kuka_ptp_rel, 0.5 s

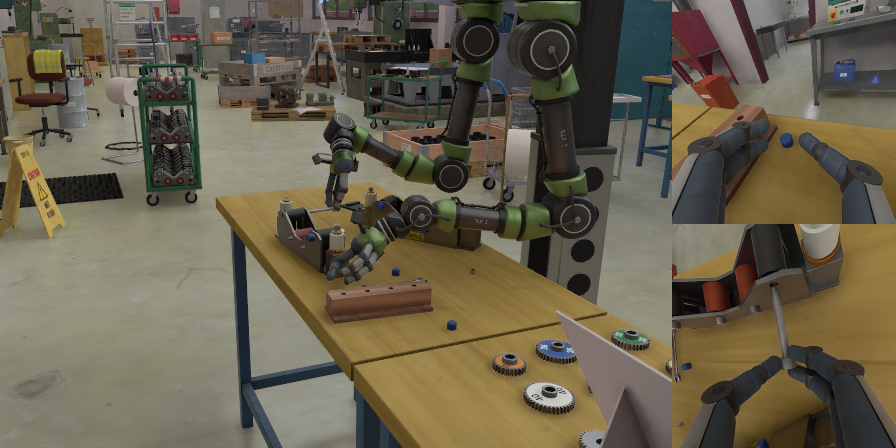R joints 8 2 116 66 -109 94, 478 -126 92, 20 37 -91, 23 -92 -32, 5, tips 0 -11 144, 12 12 146, -12 11 146. L joints -5 -21 118 -5 -37 97, 519 283 52, 68 62 -39, 54 -78 -30, 32, tips 0 25 145, 12 -24 146, -12 -24 147. Torso joints 659. Base. Camera 688 1615 595, -11 -95 -30, -99 12 0

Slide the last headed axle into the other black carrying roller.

R: PTP_REL {A1 -0.54, A2 0.78, A3 -0.85, A4 -0.56, A5 0.14, A6 0.35}
R: GRIP(0.0)
R: SET_middle({middle_x 0.0, middle_y 1.0, middle_z 1.0})
L: PTP_REL {A1 1.40, A2 1.06, A3 -2.75, A4 1.95, A5 1.77, A6 -2.21}
L: GRIP(32.0)
